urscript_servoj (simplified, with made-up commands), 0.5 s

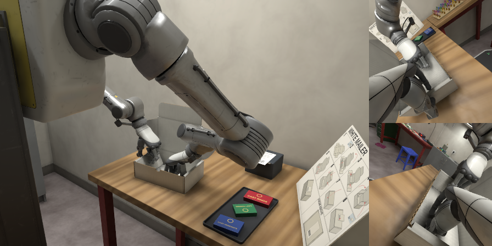R joints 30 35 -64 93 71 -47 -46, 486 -76 2, -1 2 -100, -3 100 2, 5, tips 17 35 119, 19 62 120, 7 49 69, -11 47 61. L joints 59 40 -102 100 62 -28 -8, 501 76 46, 0 15 -99, -1 99 15, 10, tips 17 -32 121, 18 -69 122, 7 -47 76, -11 -44 67. Torso joints 915. Base. Camera -362 -635 618, 80 49 -34, 52 -85 1
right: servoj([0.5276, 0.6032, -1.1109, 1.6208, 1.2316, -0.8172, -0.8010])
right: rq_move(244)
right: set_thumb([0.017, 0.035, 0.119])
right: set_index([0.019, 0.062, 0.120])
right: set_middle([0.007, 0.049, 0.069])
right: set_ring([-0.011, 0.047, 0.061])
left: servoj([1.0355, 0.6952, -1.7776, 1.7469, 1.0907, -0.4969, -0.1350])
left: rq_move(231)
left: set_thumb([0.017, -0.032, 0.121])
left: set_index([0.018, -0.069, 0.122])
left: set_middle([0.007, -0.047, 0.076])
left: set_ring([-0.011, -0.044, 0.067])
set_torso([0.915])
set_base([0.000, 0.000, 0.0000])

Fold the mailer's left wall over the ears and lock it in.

right: servoj([0.5223, 0.5886, -1.1131, 1.5817, 1.2583, -0.8001, -0.8431])
right: rq_move(246)
right: set_thumb([0.017, 0.037, 0.120])
right: set_index([0.018, 0.063, 0.122])
right: set_middle([0.007, 0.049, 0.068])
left: servoj([1.1100, 0.5503, -1.8349, 1.6818, 1.0601, -0.8094, 0.0140])
left: rq_move(254)
left: set_thumb([0.018, -0.043, 0.119])
left: set_index([0.019, -0.063, 0.121])
left: set_middle([0.007, -0.047, 0.074])
left: set_ring([-0.011, -0.044, 0.064])
set_torso([0.913])
